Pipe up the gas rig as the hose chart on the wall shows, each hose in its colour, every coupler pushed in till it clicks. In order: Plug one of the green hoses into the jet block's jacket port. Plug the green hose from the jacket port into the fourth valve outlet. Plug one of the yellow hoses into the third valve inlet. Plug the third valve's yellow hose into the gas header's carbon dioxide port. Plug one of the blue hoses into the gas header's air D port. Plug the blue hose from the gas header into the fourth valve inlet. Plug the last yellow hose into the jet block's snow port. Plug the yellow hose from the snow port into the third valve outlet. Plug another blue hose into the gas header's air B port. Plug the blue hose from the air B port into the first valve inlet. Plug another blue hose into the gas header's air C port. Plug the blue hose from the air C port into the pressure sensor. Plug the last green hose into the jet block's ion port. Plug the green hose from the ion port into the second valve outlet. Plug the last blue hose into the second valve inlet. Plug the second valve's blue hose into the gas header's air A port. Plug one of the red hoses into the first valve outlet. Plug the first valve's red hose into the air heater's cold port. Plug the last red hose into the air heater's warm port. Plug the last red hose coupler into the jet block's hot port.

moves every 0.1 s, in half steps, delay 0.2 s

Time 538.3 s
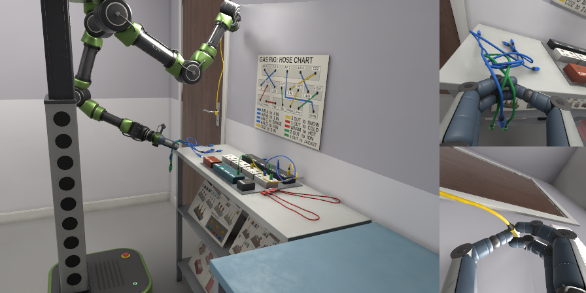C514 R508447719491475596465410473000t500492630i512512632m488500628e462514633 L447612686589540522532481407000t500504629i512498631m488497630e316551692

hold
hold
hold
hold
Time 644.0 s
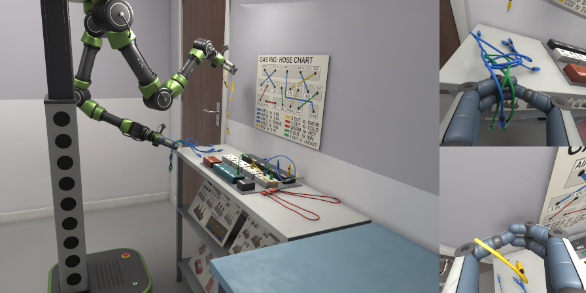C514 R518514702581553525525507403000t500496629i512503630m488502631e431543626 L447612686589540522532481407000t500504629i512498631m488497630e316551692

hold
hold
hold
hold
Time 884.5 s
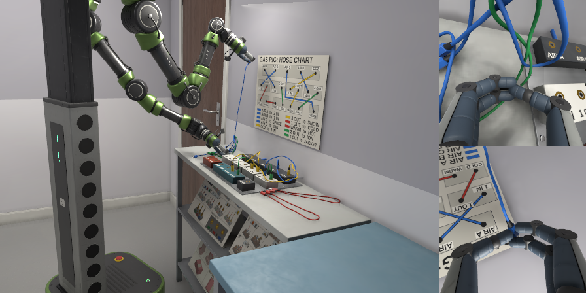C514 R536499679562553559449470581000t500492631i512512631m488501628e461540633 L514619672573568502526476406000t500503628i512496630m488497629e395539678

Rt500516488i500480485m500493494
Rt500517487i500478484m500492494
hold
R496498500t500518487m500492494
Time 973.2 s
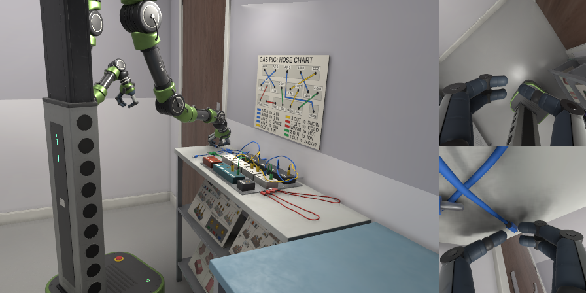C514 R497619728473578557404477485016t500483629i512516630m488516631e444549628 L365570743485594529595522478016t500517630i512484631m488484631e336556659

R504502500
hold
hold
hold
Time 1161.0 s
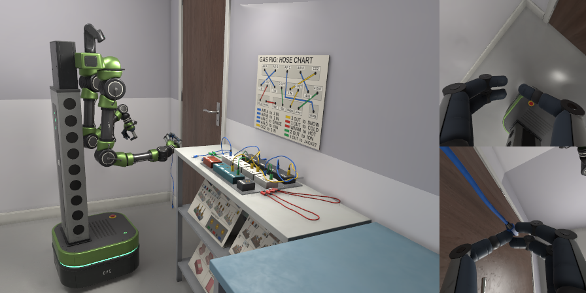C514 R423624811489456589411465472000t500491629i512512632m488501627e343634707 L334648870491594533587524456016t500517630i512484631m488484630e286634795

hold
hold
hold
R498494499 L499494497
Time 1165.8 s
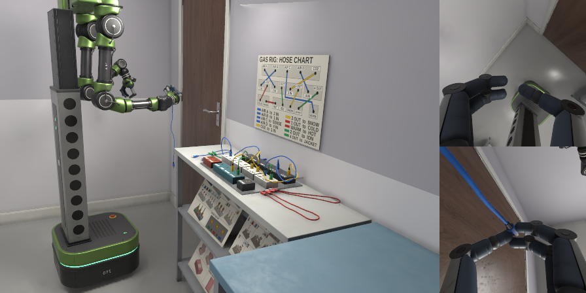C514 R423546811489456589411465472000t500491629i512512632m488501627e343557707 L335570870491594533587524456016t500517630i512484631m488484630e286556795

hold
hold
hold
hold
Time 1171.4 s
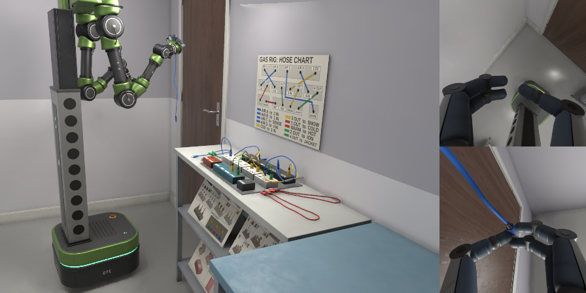C514 R429468810499451587408466479000t500491630i512512632m488501627e369556725 L335570870491594533587524456016t500517630i512484631m488484630e286556795

hold
hold
hold
hold
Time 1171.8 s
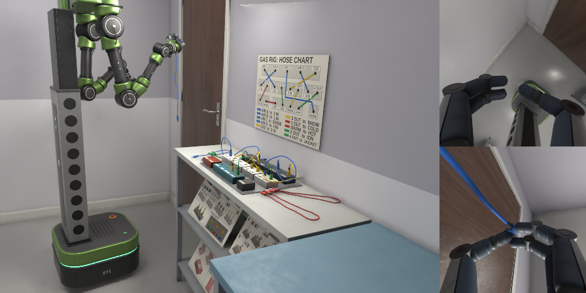C514 R429467810499450587408466480000t500491630i512512632m488501627e369555726 L334570870491594533587524456016t500517630i512484631m488484630e286556795

R496500498
hold
hold
R496498498
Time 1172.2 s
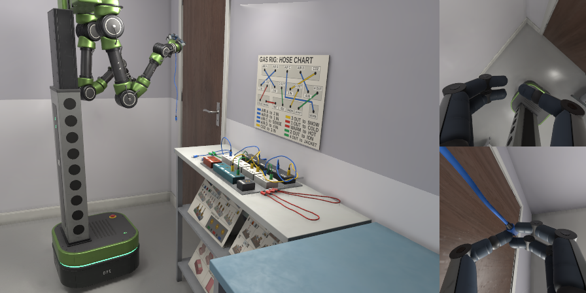C514 R429467810499450587408466480000t500491630i512512632m488501627e369556726 L335570870491594533587524456016t500517630i512484631m488484630e286556795

hold
hold
hold
B499497501
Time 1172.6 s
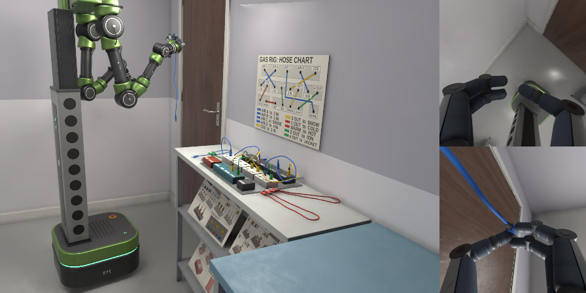C514 R429467810499450587408466480000t500491630i512512632m488501627e369556726 L334570870491594533587524456016t500517630i512484631m488484630e286556795

B497491502
B495482504
B493474506
B490467508
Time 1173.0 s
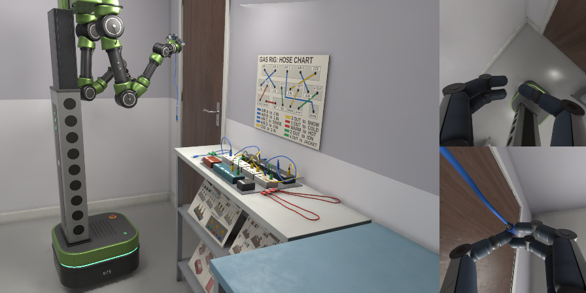C514 R429467810499451587408466479000t500491630i512512632m488501627e369556724 L334570869491594533587524457016t500517630i512484631m488484630e286556793

L502496492 B488461509
B487454511
B486448512
B484444514
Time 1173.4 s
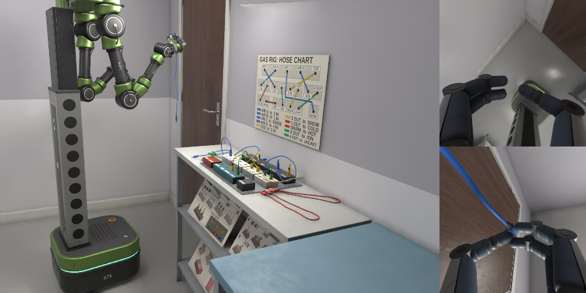C514 R432467798497450587409466477000t500491630i512512632m488501627e374556713 L336570857490594533588524458016t500517630i512484631m488484630e289556780

B482439515
B481435516
B481432516
B480430516
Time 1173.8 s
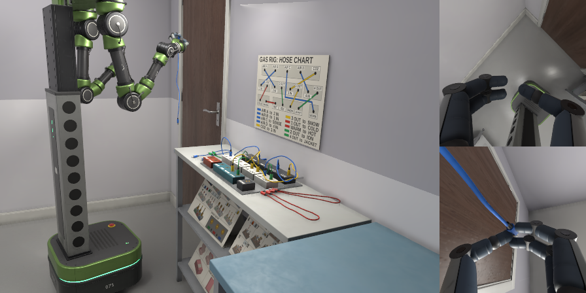C514 R437467781493451587410466474000t500491630i512512632m488501627e383556693 L339570835489594533589524462016t500517630i512484631m488484630e295556757

B480428517
B480428517
B480428517
B480429517
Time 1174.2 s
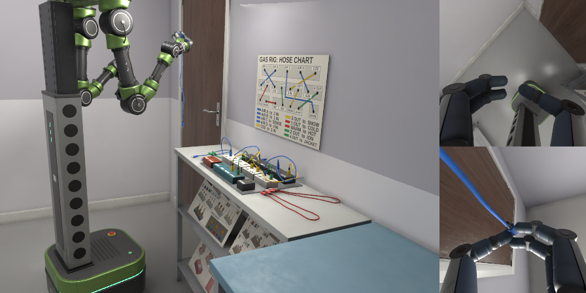C514 R445467758489451586411466470000t500491630i512512632m488501627e395556668 L344570808487594532591524466016t500517630i512484631m488484630e304556727

B480432517
B481435516
B482438514
B484442513
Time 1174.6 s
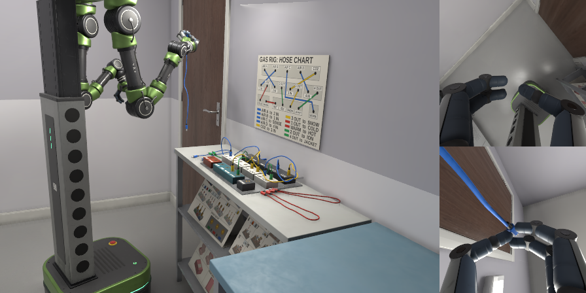C514 R455467733485450585413466465000t500491630i512512632m488501627e411556638 L352570777485594532593524471016t500517630i512484631m488484630e317556692

B485448512
B487454512
B489460510
B491467508
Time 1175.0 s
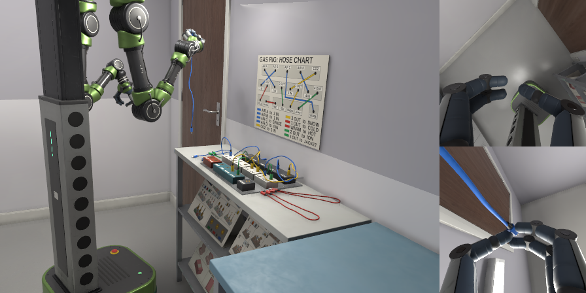C514 R463467717482450585414466462000t500491630i512512632m488501627e420556623 L358570758484594531594524475016t500517630i512484631m488484630e325556675

B492474506
B494482504
B497490502
hold
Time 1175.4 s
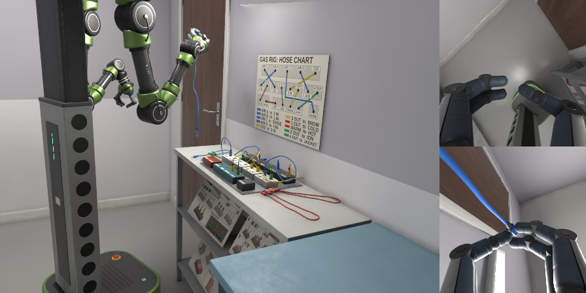C514 R468467706480450584415466459000t500491630i512512632m488501627e429556610 L363570744483594531594524477016t500517630i512484631m488484630e332556659

hold
hold
hold
hold
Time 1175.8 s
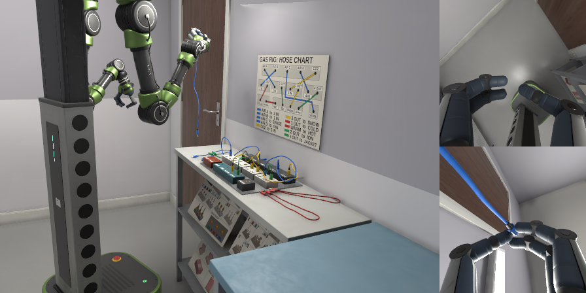C514 R468467705479451584415466459000t500491630i512512632m488501627e429556610 L363570743483594530594524477016t500517630i512484631m488484630e332556659

hold
hold
hold
hold
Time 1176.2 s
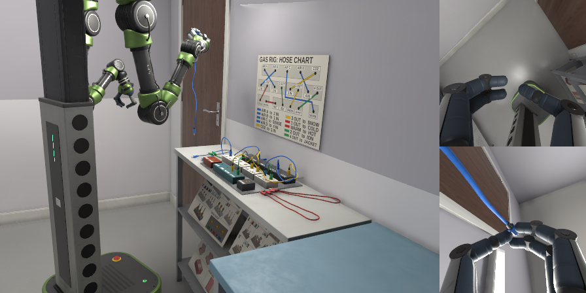C514 R468467705479450584415466459000t500491630i512512632m488501627e429556610 L363570743484594531594524477016t500517630i512484631m488484630e332556658

hold
hold
hold
R514504507
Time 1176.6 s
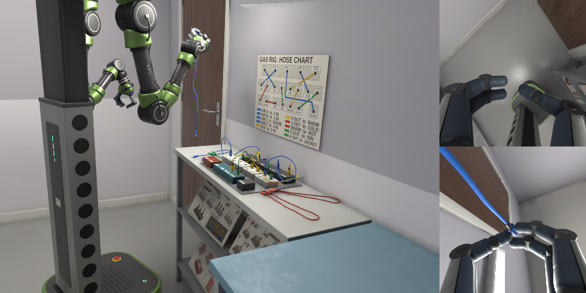C514 R468467705479451584415466459000t500491630i512512632m488501627e429556610 L363570743483594530594524477016t500517630i512484631m488484630e332556658

R529508517
R545512527
R548514529
R550514530
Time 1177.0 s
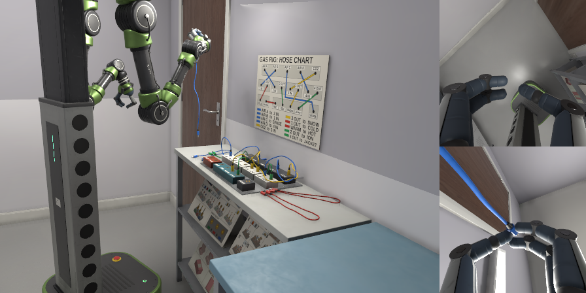C514 R470468706479451584415466459000t500491630i512512632m488501627e430555610 L363570743484594531594524477016t500517630i512484631m488484630e332556658

R548514529
R548514529
R546514528
R548514529
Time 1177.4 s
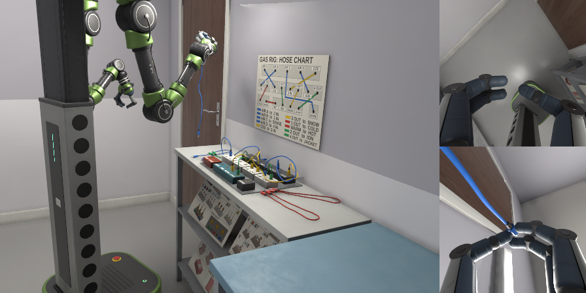C514 R478470712479450584415466459000t500491630i512512632m488501627e434554614 L363570743483594530594524477016t500517630i512484631m488484630e332556658

R548514529
R550514530
R548514529
R548514529
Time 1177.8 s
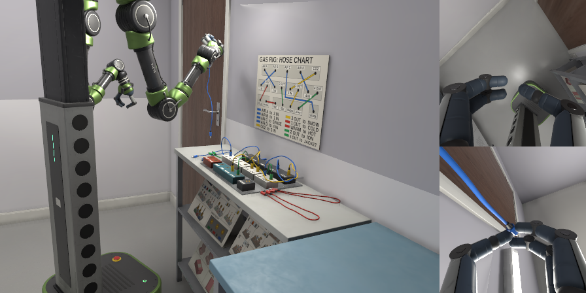C514 R487473717479450584415466459000t500491630i512512632m488501627e438552617 L363570743484594531594524477016t500517630i512484631m488484630e332556658

R545514527
R532510521
hold
hold
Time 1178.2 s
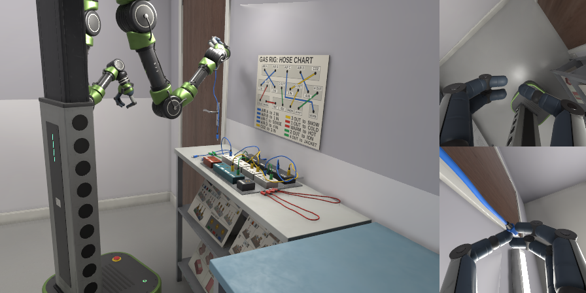C514 R495475722479450584415466459000t500491630i512512632m488501627e442550620 L363570743483594530594524477016t500517630i512484631m488484630e332556658

R499498497
hold
hold
hold
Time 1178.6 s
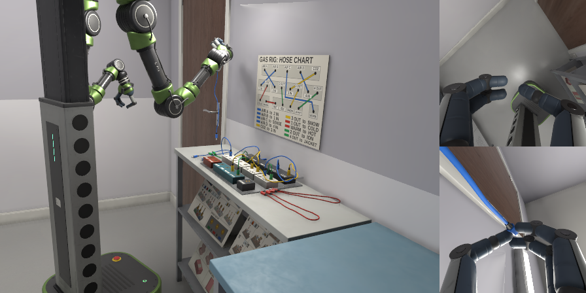C514 R497476724479450584415466459000t500491630i512512632m488501627e444550621 L363570743483594530594524477016t500517630i512484631m488484630e332556658

hold
hold
hold
hold
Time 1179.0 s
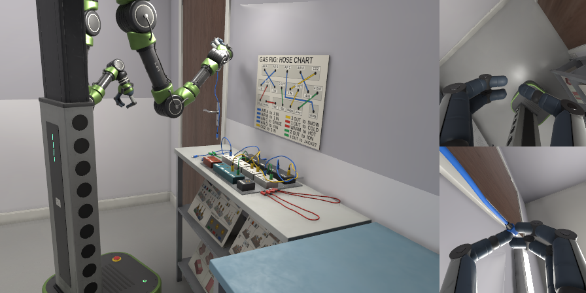C514 R497476724479450584415466459000t500491630i512512632m488501627e444550621 L363570743483594530594524477016t500517630i512484631m488484630e332556658

hold
hold
R498518499500500504500
R498540499500500509500
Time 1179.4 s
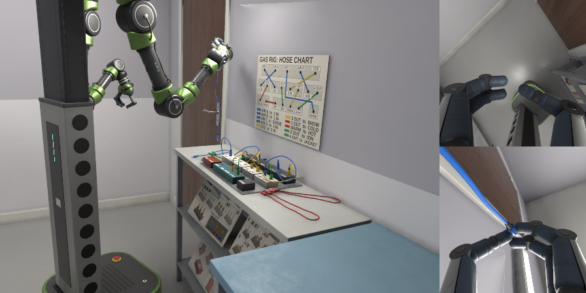C514 R497476723479450584415466459000t500491630i512512632m488501627e444550621 L363570743483594530594524477016t500517630i512484631m488484630e332556658

R498568499498500517500
R498584495498500521500
R501596489496498529500
R504598484497498537500
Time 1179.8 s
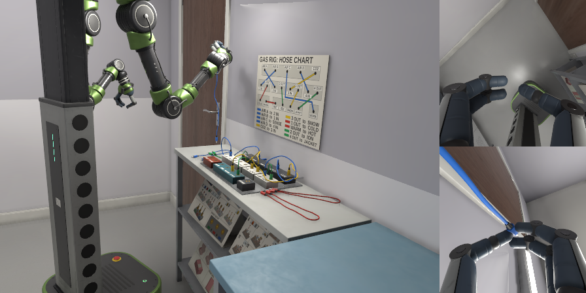C514 R497483724482450585417461460000t500491630i512512632m488501627e440552618 L363570743483594530594524477016t500517630i512484631m488484630e332556658

R506594474498498548500
R511590465498500557500
R513582457499502564500
R513572453497504568500
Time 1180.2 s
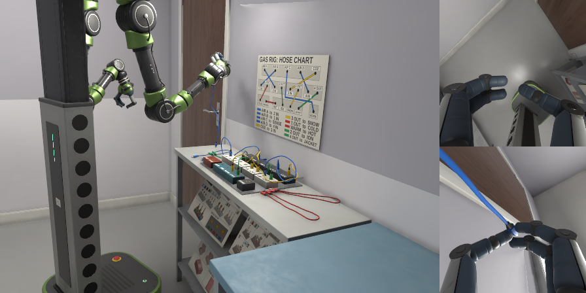C514 R498497722491449585426446459000t500491630i512511631m488501627e434554613 L363570743483594530594524477016t500517630i512484631m488484630e332556658

R514564451499506569500
R515558449500508570500
R515556449501508568500
R516552447503510569500
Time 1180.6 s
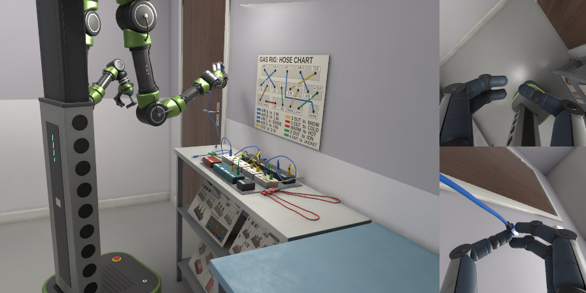C514 R501510715511450586450422461000t500491630i512511631m488501627e427556605 L363570743483594530594524477016t500517630i512484631m488484630e332556658

R516550443503512569500
R517550441506514568500
R518548438506514568500t500506497
R518548438507514566500
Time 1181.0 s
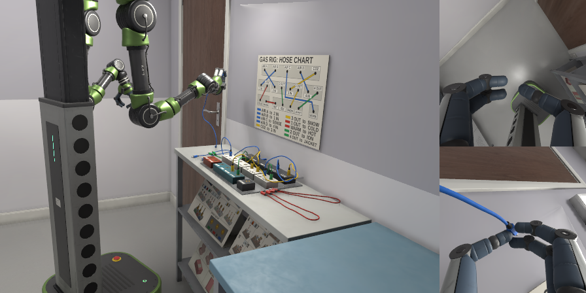C514 R505521705537460584486409462000t500491630i512511631m488501627e420557598 L363570743483594530594524477016t500517630i512484631m488484630e332556658

R520546434507516566500
R520546434508518567500
R522544430508518567500
R522544430508518567500
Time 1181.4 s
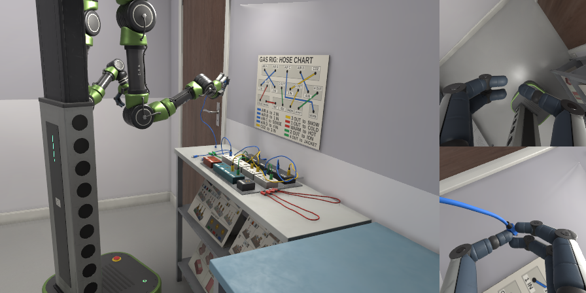C514 R508528696555473579514410459000t500491630i512511631m488501627e416557595 L363570743483594530594524477016t500517630i512484631m488484630e332556658

R524544427511518566500
R527544426511520566500
R528546422512520564500
R529546421512520564500
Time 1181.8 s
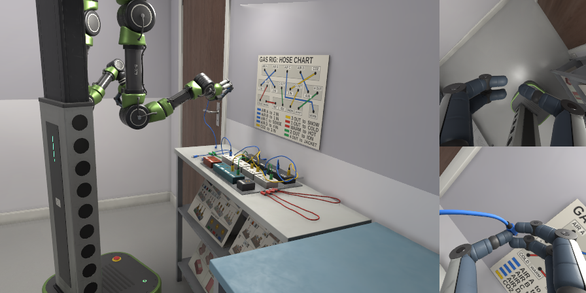C514 R512536685569493572542423452000t500491630i512511631m488501627e413557593 L363570743483594530594524477016t500517630i512484631m488484630e332556658

R530548419511520562500
R530548419512518560500
R532548420512518556500
R534550421511516553500
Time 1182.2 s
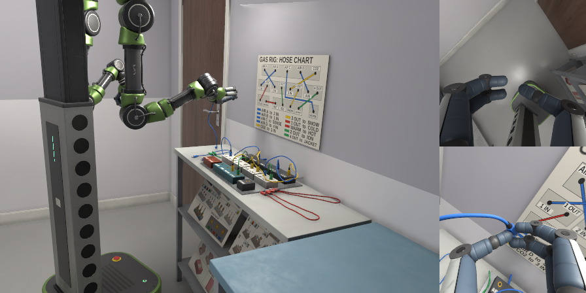C514 R517545672575516564560446442000t500491630i512511631m488501627e412557594 L363570743483594530594524477016t500517630i512484631m488484630e332556659

R534552421511516548500
R536552422510514546500
R536552422510514541500
R537552422508512538500
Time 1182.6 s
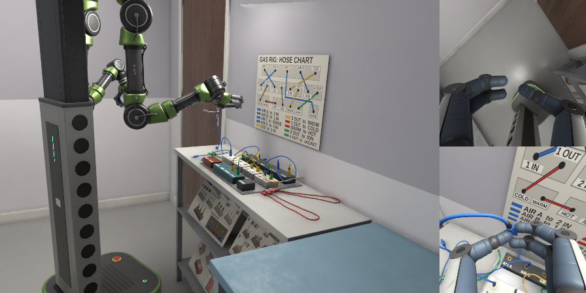C514 R524555657573537558568473432000t500491630i512511631m488501627e416557595 L363570743483594530594524477016t500517630i512484631m488484630e332556659

R536554424508510533500
R538554425507510530500
R538556425507508526500
R540556426506508523500
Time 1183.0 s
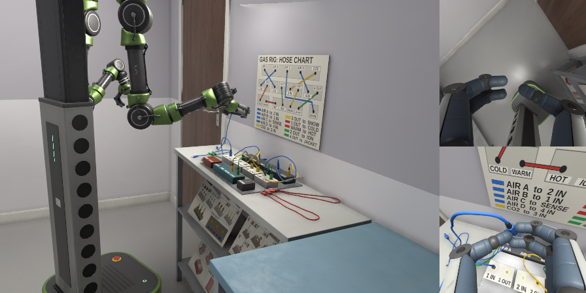C514 R529563646568548556568489427000t500491630i512511631m488501627e420557596 L363570743483594530594524477016t500517630i512484631m488484630e332556659

R539560428505506521500
R539560428505506521500
R539564432505506521500
R538566434505506521500
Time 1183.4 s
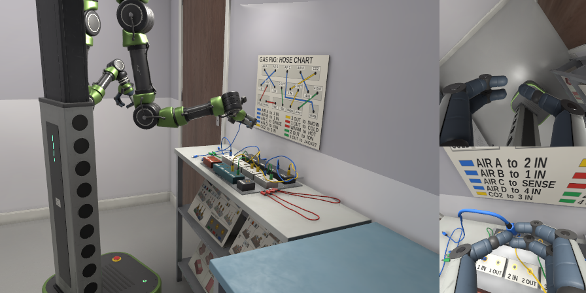C514 R536572634563555555565501424000t500491630i512511631m488501627e427557595 L363570743483594530594524477016t500517630i512484631m488484630e332556658

R537570440503506520500
R535574444503506520500
R533580454505506521500
R530584464506506519500
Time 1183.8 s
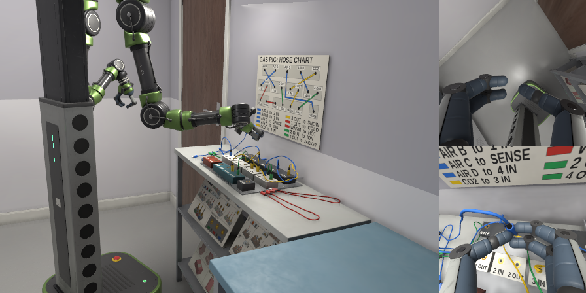C514 R543585622557561555562512422000t500491630i512511631m488501627e438555592 L363570743483594531594524477016t500517630i512484631m488484630e332556658

R523574478505506516500
R514560489503506513500
R506536496t500511492i500488494m500498499
R501518498500502504500
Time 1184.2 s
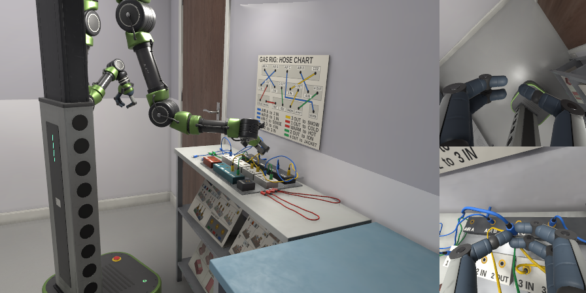C514 R548597617553564556558521421000t500491630i512511631m488501627e445553590 L363570743483594531594524477016t500517630i512484631m488484630e332556658

hold
Rt500508495i500489494m500499499
Rt500504498i500491496m500501501
Rt500503498i500492496m500502501
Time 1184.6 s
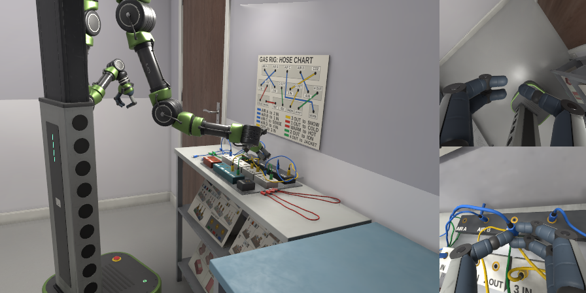C514 R549602617551566555556523421000t500493628i512512632m488501627e447552589 L363570743483594531594524477016t500517630i512484631m488484630e332556658

hold
Rm500501501
Rt500504498
R496498500
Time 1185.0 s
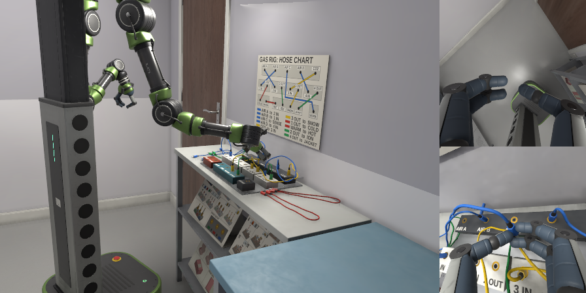C514 R549602617551566555556523421000t500492628i512512632m488502628e447552589 L363570742483594531594524477016t500517630i512484631m488484630e332556658

R500500504501500498500
R509504513505500496500
R519506521505500494500
R523510525507500490500
R522512527508500488500
R520516526509500487500
